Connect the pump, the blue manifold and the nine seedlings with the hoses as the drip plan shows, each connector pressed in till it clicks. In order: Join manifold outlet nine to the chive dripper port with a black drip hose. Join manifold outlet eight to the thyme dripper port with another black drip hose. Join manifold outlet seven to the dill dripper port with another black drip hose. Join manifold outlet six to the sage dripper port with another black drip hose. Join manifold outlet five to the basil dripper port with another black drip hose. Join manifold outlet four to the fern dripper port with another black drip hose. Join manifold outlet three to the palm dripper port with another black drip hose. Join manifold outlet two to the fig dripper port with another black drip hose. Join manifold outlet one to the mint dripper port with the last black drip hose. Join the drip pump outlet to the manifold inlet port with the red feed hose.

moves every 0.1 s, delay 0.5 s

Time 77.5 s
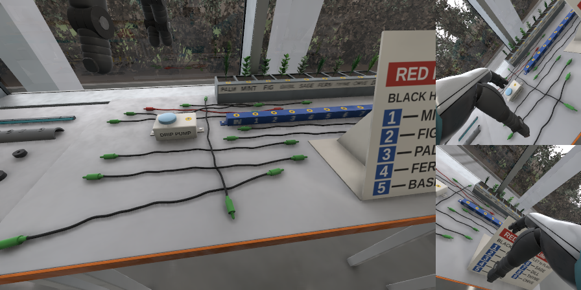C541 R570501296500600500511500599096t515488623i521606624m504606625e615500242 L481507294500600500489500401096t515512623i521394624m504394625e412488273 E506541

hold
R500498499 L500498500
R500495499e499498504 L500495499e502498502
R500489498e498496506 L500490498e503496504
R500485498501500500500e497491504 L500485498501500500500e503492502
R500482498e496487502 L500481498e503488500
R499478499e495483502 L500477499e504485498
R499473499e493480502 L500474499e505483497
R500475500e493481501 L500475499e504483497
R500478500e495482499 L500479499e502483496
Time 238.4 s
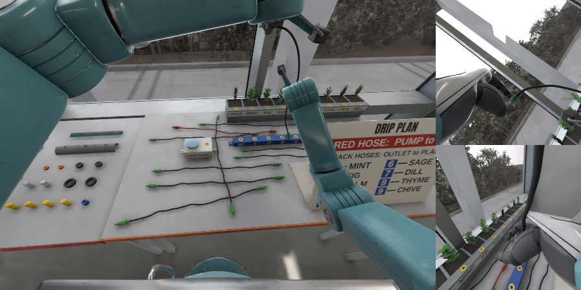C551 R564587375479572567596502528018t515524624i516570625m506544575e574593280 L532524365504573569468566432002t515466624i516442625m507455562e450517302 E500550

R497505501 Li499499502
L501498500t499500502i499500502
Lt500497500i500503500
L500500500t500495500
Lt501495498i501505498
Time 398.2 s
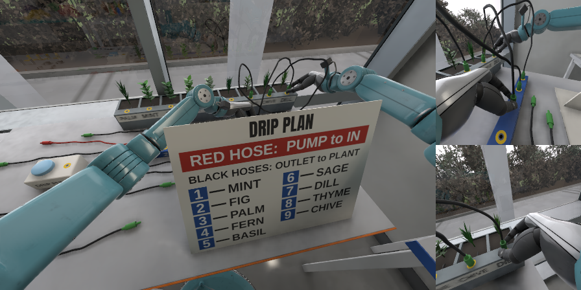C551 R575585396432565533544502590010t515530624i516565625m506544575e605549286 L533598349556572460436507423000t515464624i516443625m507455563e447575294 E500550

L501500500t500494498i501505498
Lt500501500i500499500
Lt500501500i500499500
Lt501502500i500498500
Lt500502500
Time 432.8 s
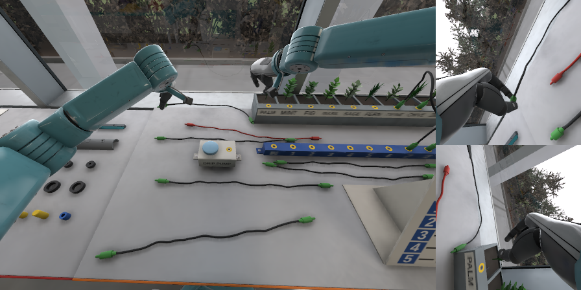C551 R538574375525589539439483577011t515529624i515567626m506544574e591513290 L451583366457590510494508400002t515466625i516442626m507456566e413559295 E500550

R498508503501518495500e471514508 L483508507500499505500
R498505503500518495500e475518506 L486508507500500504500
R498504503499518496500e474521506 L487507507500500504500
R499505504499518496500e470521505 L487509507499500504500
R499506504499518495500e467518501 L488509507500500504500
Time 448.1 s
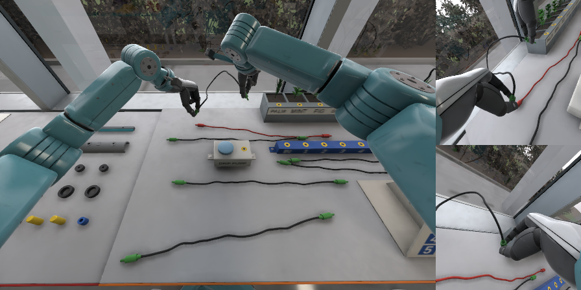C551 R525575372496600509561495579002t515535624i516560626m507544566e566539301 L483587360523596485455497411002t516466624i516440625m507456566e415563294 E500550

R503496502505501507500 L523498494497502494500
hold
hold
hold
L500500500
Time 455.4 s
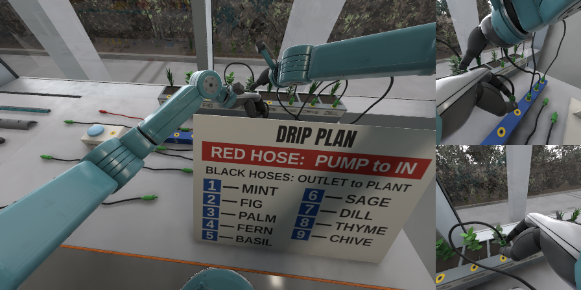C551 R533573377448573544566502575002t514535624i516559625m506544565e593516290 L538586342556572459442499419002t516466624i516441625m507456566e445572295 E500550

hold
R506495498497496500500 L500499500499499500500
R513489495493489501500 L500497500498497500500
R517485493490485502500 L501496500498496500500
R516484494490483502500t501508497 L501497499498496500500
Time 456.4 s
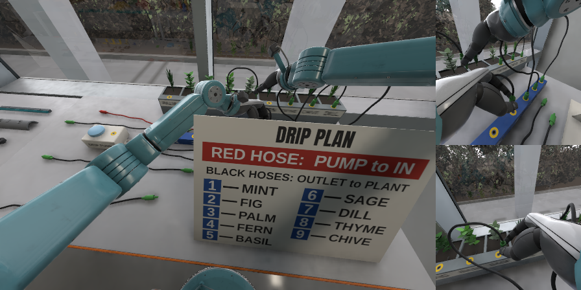C551 R538574376440573532556510582002t514535625i516559625m506544566e599518287 L540589341559570459445497417002t516466624i516441625m507456566e446574294 E500550

R479500511506511499500t501506499i501493498 L497490502502499500500
R496502498510516498500 L496490500502501501500
R506504490510517498500i501494498e506485492 L496491499502502501500
R510510487510516499500t501506498e514500494 L496497499502502500500
R511516487510516499500e514513498 L497504498502502500500e498501500
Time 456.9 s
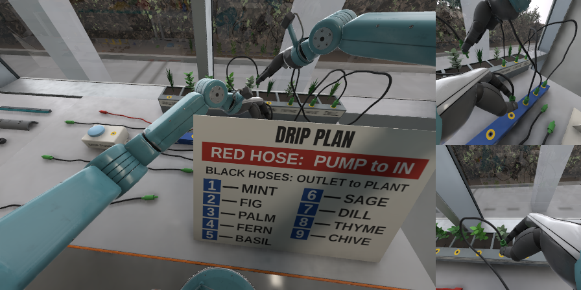C551 R535566379434575507535523591002t513535624i516559626m506544565e594519290 L541587342563568462452495412002t516466624i516441625m507456566e446574294 E500550

R506521491508513500500t501507498e510522503 L499514497502502500500e497506496
R501526497505508500500t501509498i500492498m500500499e504529507 L501523497
R499522501503504500500t501506498i500495498 L502520498
R500510501 L501509499
hold
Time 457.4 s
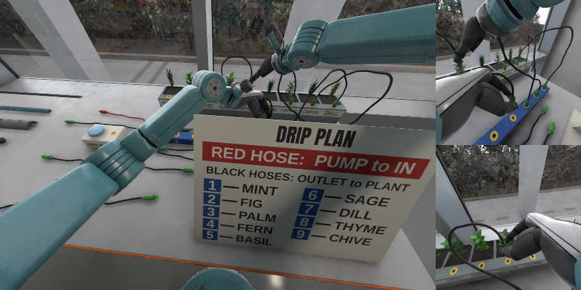C551 R532568380441574533558509581002t513535625i516559625m506544566e592513290 L540582342562570464451498413002t516466624i516441625m507456566e445573294 E500550

Ri501494499m500500501 L500500500
R500501500
hold
R501498499499496501500 L500499500499499500500
R503494498499490502500 L499497501496496500500
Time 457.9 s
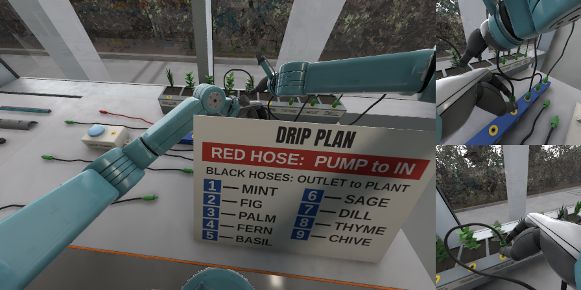C551 R534578378447570547568502573002t513535624i516559625m506544565e595523291 L540590341561570464450499414002t516466624i516441625m507456566e444577292 E500550

R504490496500485503500 L499496501493495499500
R504488495500482503500 L498496501492494499500
R503488497499482503500 L498496500492494499500
R501487499499482503500 L498494500493494499500
R494484504500483503500e498492499 L498493501493493499500
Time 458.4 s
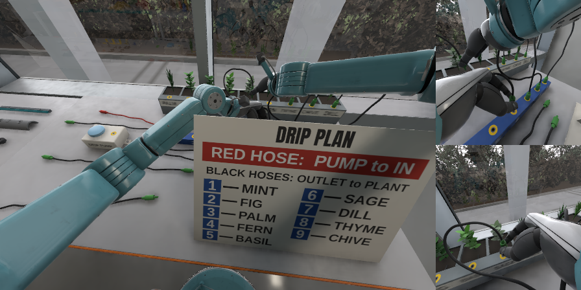C551 R534577378446570546566503575002t513535624i516559626m506544566e595523291 L540590341561570464450499413002t516466624i516441625m507456566e444577292 E500550

R484479513501485503500e488497507 L498491501493492500500
R474478519501490502500e478501514 L497489500495492501500
R471481521500498500500e470495515 L497488499500492502500
R478487515500506499500e471486511 L497488499504494502500
R495497503500513497500i501493498e484483502 L499491497506497502500
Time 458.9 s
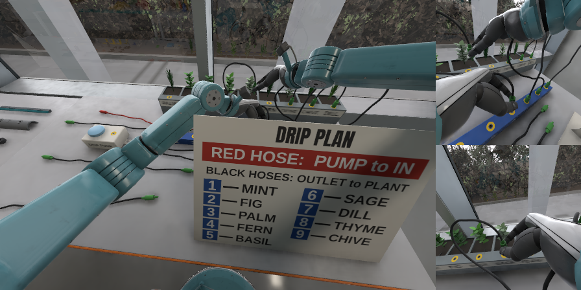C551 R535572376431568526541507591002t513535624i516559626m506544566e602520286 L539588341567564461460487409002t516466624i516441625m507456566e444577293 E500550

R511508494500517497500i501494498e502489496 L499495498507499502500
R519509488501518497500e513498494 L500496498508500502500
R520514486501518497500e515508495 L501503498508501502500e498502499
R518521489501517497500t501507498i501493498e512511497 L502511498508501501500
R514527491501513498500t501508498i501492498m500500499e505514502 L504517497506500501500
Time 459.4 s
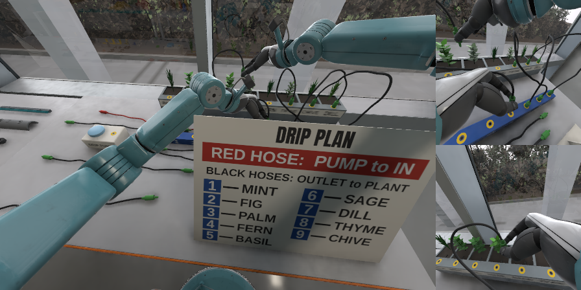C550 R523561384427566519531507595002t513535624i516559626m506544566e591517291 L538582341570564468473483405002t516466624i516441625m507456566e442575293 E500550

R507530495500508499500t501506498i501494498e503522505 L504523497503500500500
R501524500499504499500t501506499e501520505 L504521499502500500500
R500512501 L502512500
R499502500m500500501
hold
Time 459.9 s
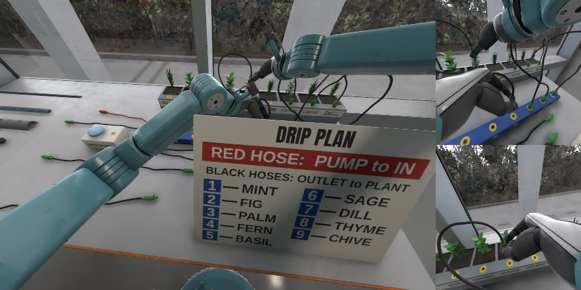C551 R532568379441570540559503581002t513535624i516559626m506544566e595517289 L538583341568570478473496404002t516466624i516441625m507456566e440577292 E500550

hold
hold
hold
hold
hold
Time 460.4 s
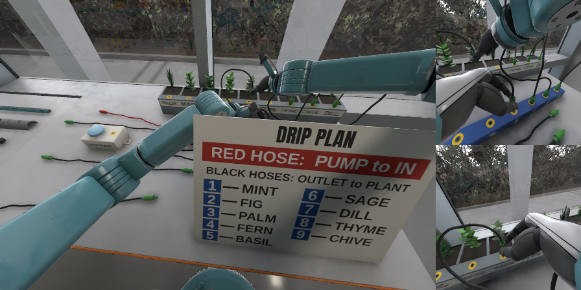C551 R534577378445571544565503576002t513535625i516559625m506544565e596523291 L539590340568571481474499404002t516466624i516441625m507456566e441581290 E500550

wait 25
Rt502507498i500495499
hold
hold
hold
hold
hold
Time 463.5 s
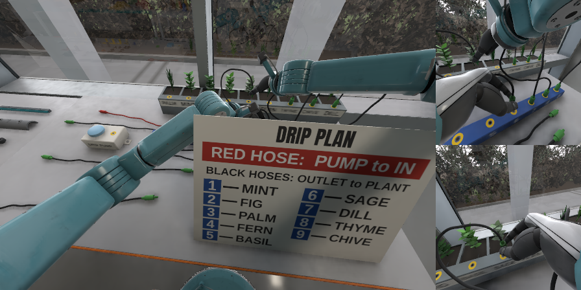C551 R534577378445571544565503576002t513535625i516559625m506544566e596524291 L540590340568571481474499404002t516466624i516441625m507456566e440581290 E500550

hold
hold
hold
Rt500505498i501493498
hold
hold
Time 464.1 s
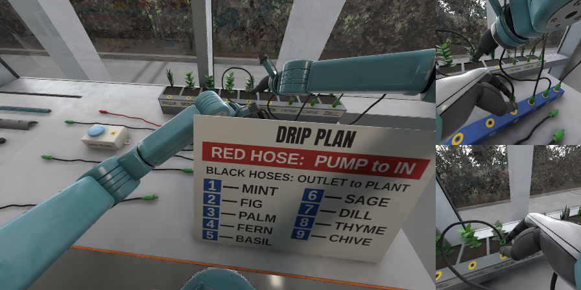C551 R534577378445571544565503576002t514535624i516560626m506544566e596524291 L540590340568571481474499404002t516466624i516441625m507456566e440581290 E500550

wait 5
Re499498500
Re493486500
Re489477499
Re487476499
Re484477499 Le500500501
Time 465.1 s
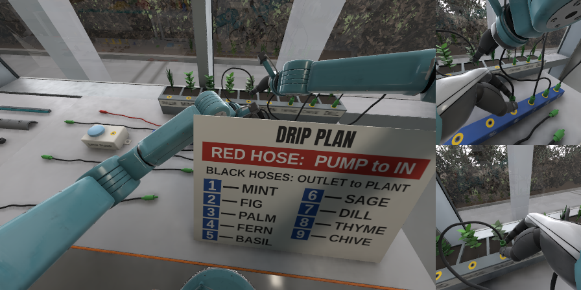C551 R534577378445571544565503576002t514535624i516559626m506544566e596524291 L540590340568571481474499404002t516466624i516441625m507456566e441581290 E500550

Re482477499
Re483479498
hold
hold
hold
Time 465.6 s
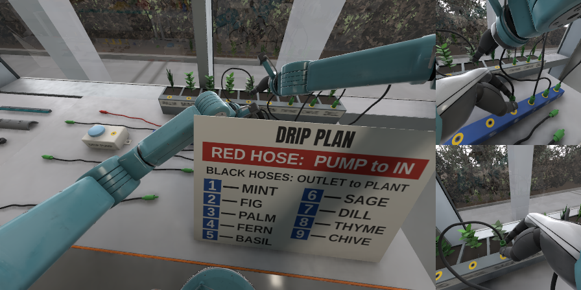C551 R534578378445571544565503576002t514535624i516559626m506544566e592516291 L540590340568570481474499404002t516466624i516441625m507456566e441581290 E500550

hold
hold
hold
hold
hold
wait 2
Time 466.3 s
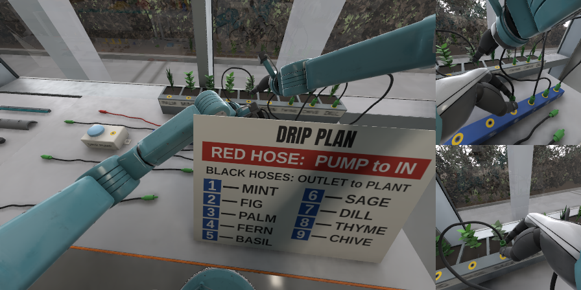C551 R534577378445571544565503576002t514535624i516559626m506544566e586508290 L540590340568571481474499404002t516466624i516441625m507456566e440581290 E500550

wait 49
R497506503504500503500t500507498i502492497
R495512505507500505500t500508498i502491497m500500499e513529507 Le500500499
R497513504506500504500t500509498i502490497m500500498e513530506
R499509502e510522503
R499507501502500501500i500492497m500501498
R500507501501500501500
R500506500t502509497e503509501
R500504499e504508500
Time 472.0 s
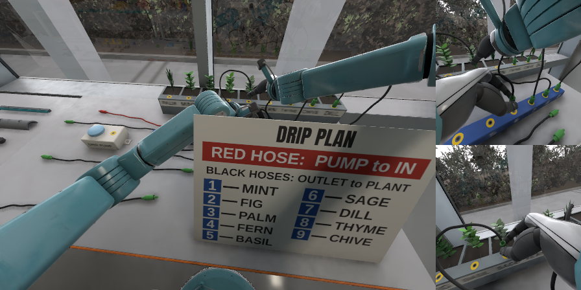C551 R532580379442566548565501576002t513535624i517558625m506544566e588514292 L539590340568571481474499404002t516466624i516441625m507456566e440581290 E500550

R501506498t502510497i501491497m500500499e505510500
R500508498t502512497i502489497e505511500
R500507498t502514496i502488496e505511500
Rt503508498i501494498e503506500
Rt503508497i501493497
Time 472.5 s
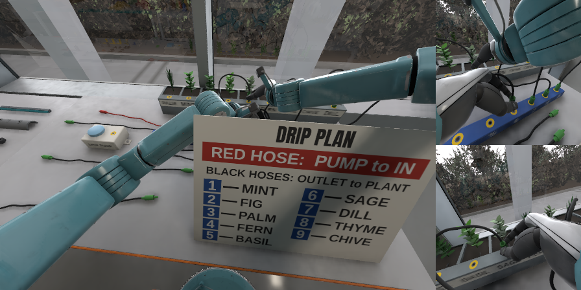C551 R532583380441564550565500576002t512535624i516558625m506545564e591522293 L540590340568571481474499404002t516466624i516441625m507456566e441581290 E500550

Rt501497502i499504502m500498512
Rt501500502i500501502
hold
Rt501503500i501496500
Rt501507498i501494498m500501500 L501502500t500493498i501507498
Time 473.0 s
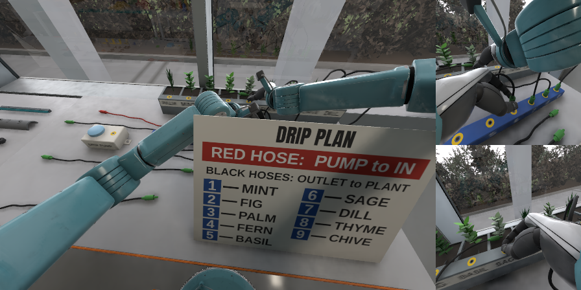C551 R532585379441564550565500576000t514542623i517552624m506545563e593526293 L540590340568571481474499404002t516466624i516441625m507456566e440581290 E500550

Rt502514495i502487495m500500497 L505507498501500501500t501489497i502511497m500500499
Rt501512496i501490496 L507511497502500501500m500499498
Rt500504499i500497499m500500497 L506510498
Rm500500497 L503509499t500489496i501511496m500499498
Rm500500497 L501508500
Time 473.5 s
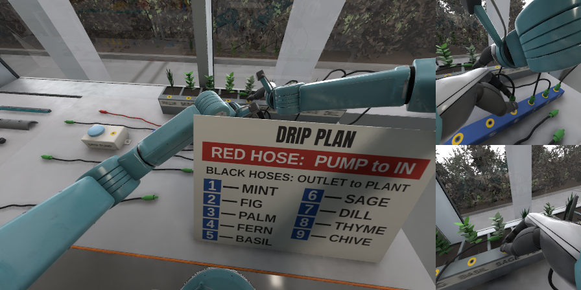C551 R532585379441564550565500576000t515541625i517553626m506543574e593526293 L540590340568571481474499404002t516466624i516441625m507456566e441581290 E500550

Rt501504498i501497499m500500497 L500507500
L499506500
Rt501503498 L499505500
L499505500
L500505500500500501500t501487496i502513496
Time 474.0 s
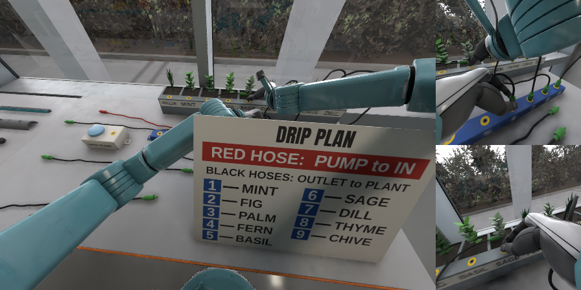C551 R532585379441564550565500576000t514542625i516553625m506544570e593526293 L542595339568571482474501404002t516465624i516441625m507455563e442583289 E500550

Lt502484495i503515495
Lt501481493i503518493
Lt501479492i503521491
Lt502477491i504523490
Lt502475490i505524489
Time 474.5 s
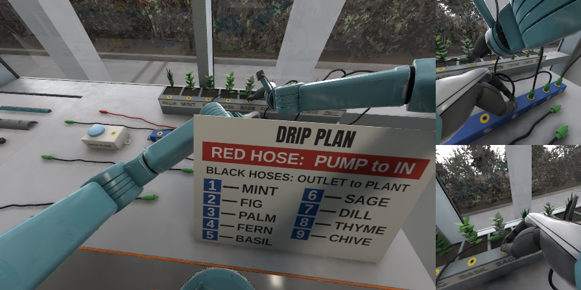C551 R532585379441564550565500576000t515541624i517553625m506544568e593526293 L542597339568571482474501404002t516465624i516441625m507455563e442584288 E500550

L500506499
L499509499
L499510499
Ri500498499
L500505499
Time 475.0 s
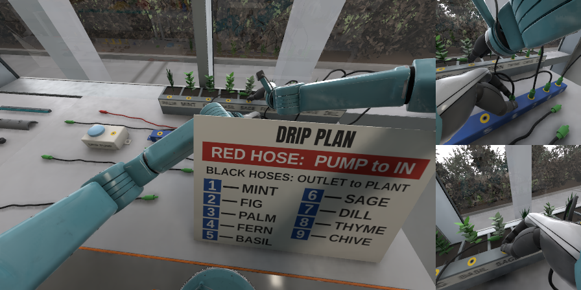C551 R532585379441564550565500576000t515541624i517553625m506544568e593526293 L542597339568572482474501404001t516464624i516442625m507455563e442584288 E500550

L500501500
L501500500t501480492i504521491m500501501
Lt500492497i502509497m500499504
Lt499504500i500497500m499501509
Lt499506500i499494500m500501506
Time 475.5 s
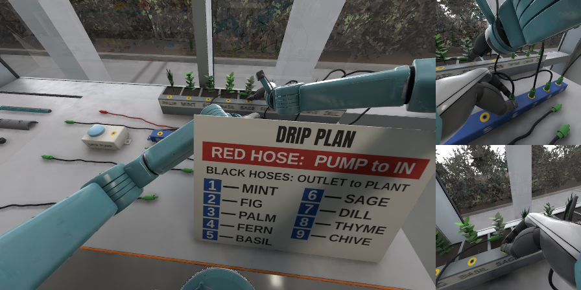C550 R532585379441564550565500576000t515541624i517553625m506544568e593526293 L542598339568571483474502404001t517464624i516441625m507455563e442584288 E500550

Lt498507500i498494500m500501503
Lm500500502
Lt499502500i499499500
Lm500500502
Lt500499500i500501500m500500502
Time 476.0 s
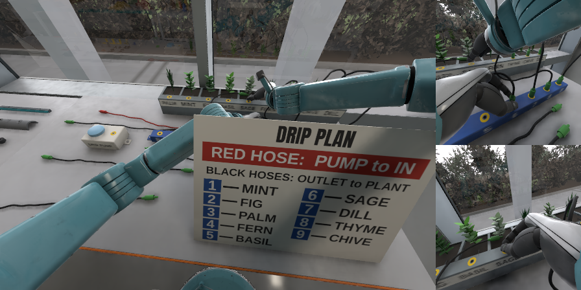C551 R532585379441564550565500576000t515541624i517553625m506544568e593526293 L542598339567572482474501404003t516466624i516440625m506456569e442584288 E500550

hold
Lm500500502
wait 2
L499491502
L498484503t500498500i500503500
L498487502t500496500i500505500
hold
Lt500497500i500505500
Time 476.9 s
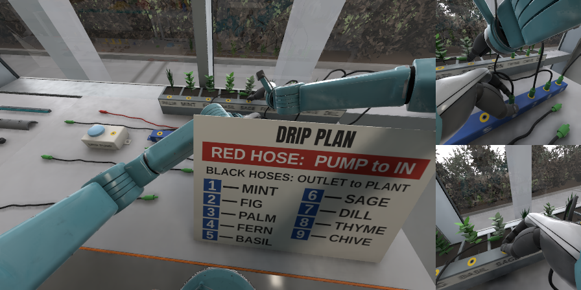C551 R532585379441564550565500576000t515541624i517553625m506544568e593526293 L542598339567572482474501404010t515471624i515436625m507456574e442584288 E500550

Lt500497500i500504500
Lt500497500
Lt500497500i500502500
Li500504499
Lt501489496i502513495m500500498
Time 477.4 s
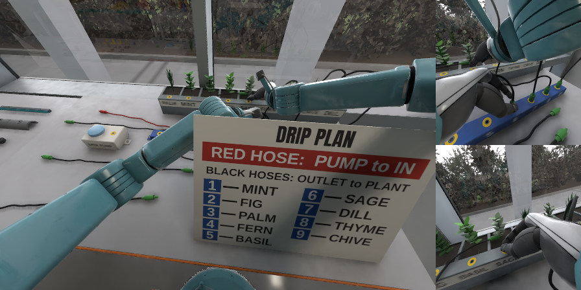C551 R532585379441564550565500576000t515541624i517553625m506544568e593526293 L541593340567572482474501404005t515468624i516440625m507456574e442582289 E500550

Lt502480492i504522490m500500497
Lt502480492i504521491m500500497
L501501500m500500497
Rt501503499 L501503500m500500497
L500506500t501483494i503517493m500500497
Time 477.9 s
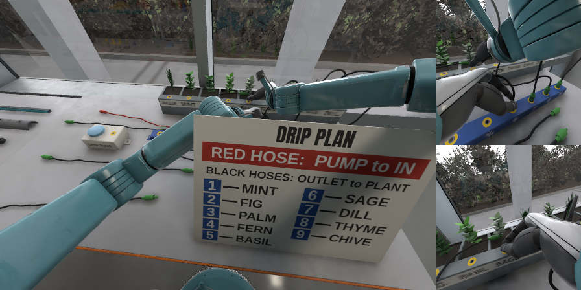C551 R532585379441564550565500576000t515541624i517553625m506544568e593526293 L541593340567572482474501404000t515464624i516444626m507456574e442582289 E500550

L499509500t501486495i502514494m500500497
L499509500t500489496i501512495m500500497
Lt499491498i500509497m500500497
Lt499493498i501507498m500500497
Lm500500497
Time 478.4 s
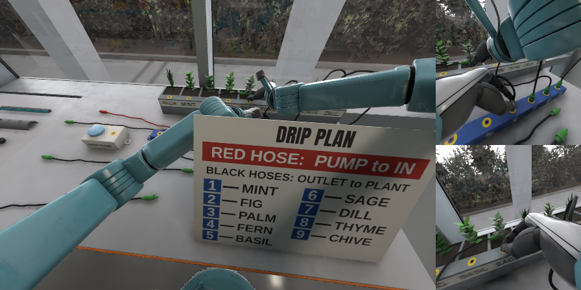C551 R532585379441564550565500576000t515541624i517553625m506544568e593526293 L541594340567572482474501404000t516463624i516447625m507456570e442582289 E500550

Lt499494498i501506498m500499498
L500509499t498496499i500504499m500500501
L500512499t498497499i500503499m500500503
L499515499i500502499m500501504
Rt500502499 L499517499t498498499m500501504
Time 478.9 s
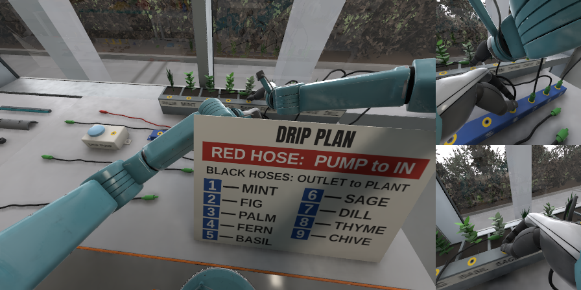C550 R532585379441564550565500576000t515541624i517553625m506544568e593526293 L541594340568571483474502404000t517464624i516447625m507456565e442583289 E500550

L498519499m500500503
L499517499t498495499i501504499
L499517499t498493498i501506498
Lm500500499
Rt501503499 L500517498
